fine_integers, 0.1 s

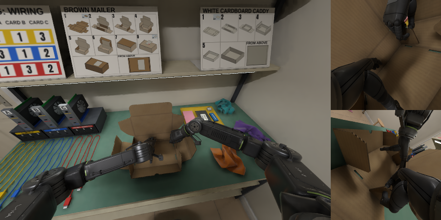R 505 -124 45, 22 0 -98, 0 100 0, 0, tips 13 31 91, 16 42 92, 6 38 51, -8 35 48, -18 34 43. L 475 13 30, 3 0 -100, -97 25 -3, 81, tips 16 22 99, 17 -105 94, 2 -106 95, -11 -106 92, -24 -100 76. Base. Head -8 40. Camera 135 -12 629, 75 -11 -65, -14 -99 0
50480,-12409,4540,28,29176,47,0,1335,3062,9054,1628,4166,9157,575,3846,5051,-830,3463,4754,-1819,3416,4341,47486,1325,2991,-19122,24608,-336,8060,1573,2180,9855,1745,-10509,9387,152,-10551,9500,-1065,-10588,9189,-2439,-9989,7602,0,0,0,-1446,7035

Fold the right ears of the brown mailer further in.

50551,-12477,3845,61,29317,71,0,1850,5352,7367,2111,2184,7275,546,3749,5266,-837,3476,4736,-1778,3397,4379,46433,2259,7436,-19500,23592,-39,8060,1273,2880,9155,1742,-10663,9251,352,-10751,9300,-1063,-10784,9039,-2539,-10290,7202,-17,-2,-2,-1447,7035
